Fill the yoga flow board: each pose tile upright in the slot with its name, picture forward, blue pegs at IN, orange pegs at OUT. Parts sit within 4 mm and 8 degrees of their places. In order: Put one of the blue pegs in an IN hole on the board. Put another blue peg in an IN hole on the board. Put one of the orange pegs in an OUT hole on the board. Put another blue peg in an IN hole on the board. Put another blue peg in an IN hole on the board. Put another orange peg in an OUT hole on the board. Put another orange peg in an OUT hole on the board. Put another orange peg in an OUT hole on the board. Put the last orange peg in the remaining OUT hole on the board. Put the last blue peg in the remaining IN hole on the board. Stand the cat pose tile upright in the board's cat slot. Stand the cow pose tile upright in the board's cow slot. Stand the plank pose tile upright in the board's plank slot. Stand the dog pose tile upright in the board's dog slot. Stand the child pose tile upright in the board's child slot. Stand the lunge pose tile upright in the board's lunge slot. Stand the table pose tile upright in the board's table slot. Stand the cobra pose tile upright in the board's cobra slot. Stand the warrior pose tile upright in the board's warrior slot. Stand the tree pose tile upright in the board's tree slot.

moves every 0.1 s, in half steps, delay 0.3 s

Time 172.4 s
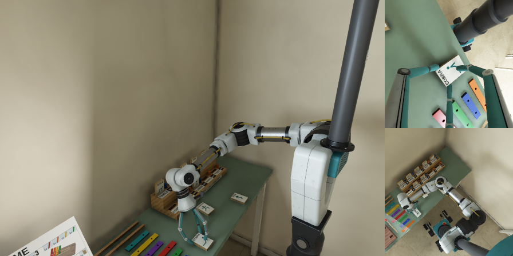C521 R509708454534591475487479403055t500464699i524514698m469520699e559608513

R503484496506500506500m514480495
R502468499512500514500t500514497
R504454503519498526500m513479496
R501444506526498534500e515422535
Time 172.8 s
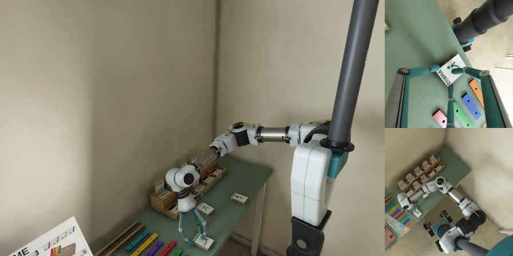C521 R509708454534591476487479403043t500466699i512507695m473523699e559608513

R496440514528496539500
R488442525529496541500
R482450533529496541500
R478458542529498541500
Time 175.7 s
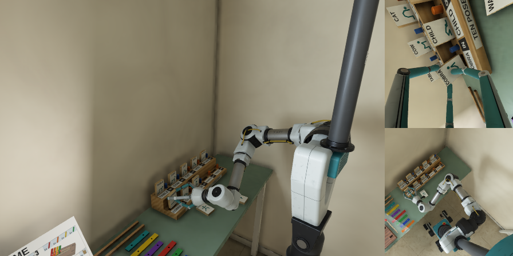C521 R478690501426542552473552419043t500465699i511506695m470520700e578618529

R498518492499500503500
R500518496495500503500
R504514503485500502500
R507510508477500499500
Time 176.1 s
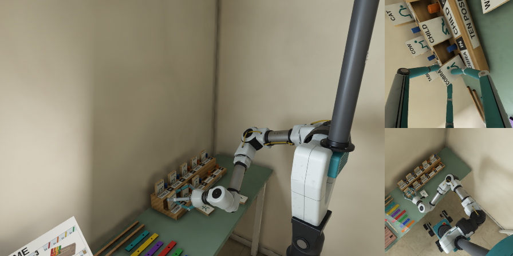C521 R478692500425542552473552419043t500465699i511506695m470520700e580623528

R507504508478500498500
hold
hold
R501498497
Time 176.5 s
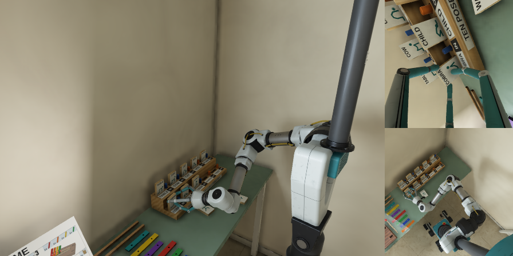C521 R478695500425545548472545415043t500465699i511506695m470520700e583624530

hold
hold
R501496497494500489500t500508499m507490498
R499492498487500477500t500499500m500500501
R497486499481500469500i501501500m499500500
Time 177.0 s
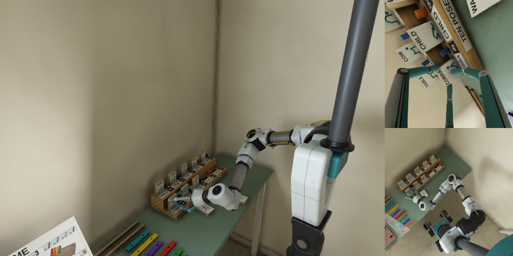C521 R479695501425547546473541413044t500465699i511506695m470520700e584623531

R499486498479498466500t500498500i502501500m499500500
R499486498477498467500t500498500i503502500m499500499e495440516
R500484500480498468500t500498500i503502500m498501499
R500476500483500473500t500492500i514508502m493503499
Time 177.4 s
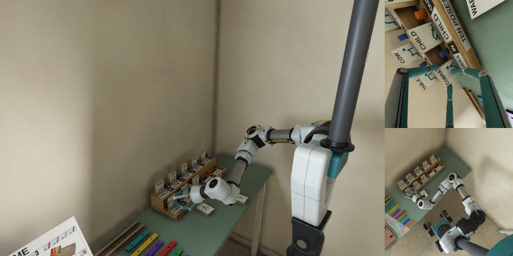C521 R479695501433561542478537410047t500463699i512507695m468522700e584617533

R499468498486500478500i520512503m493502500
R502452499483502477500t500496500i519511503m496500500
R507436501479504470500t500501500m500498500
R522432506476504465500i505503501
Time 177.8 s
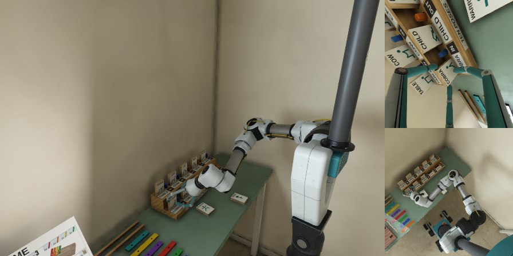C521 R480693500444575534484531406067t500455699i526515697m462524699e583608535

R537440509473504463500
R552466512472504461500
R558492514471506459500
R558516514471506459500e515476510
